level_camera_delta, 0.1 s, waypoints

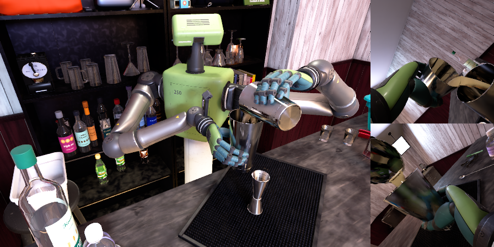R 173 398 572, 91 19 -37, -38 -1 -93, 67, tips 15 3 125, 20 86 126, 4 85 125, -13 84 122, -28 82 109. L 192 236 499, -50 60 -62, 64 74 21, 68, tips 15 -3 124, 21 -86 125, 4 -86 125, -13 -85 122, -27 -82 109. Camera 1603, -1 48 88, 100 2 0

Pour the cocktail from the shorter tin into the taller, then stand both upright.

R499499500500501500486t501519500i501490500m500493499r500497500l500500500 L497491507483500493486t500480499i500510499m500507499r500503500l500500500
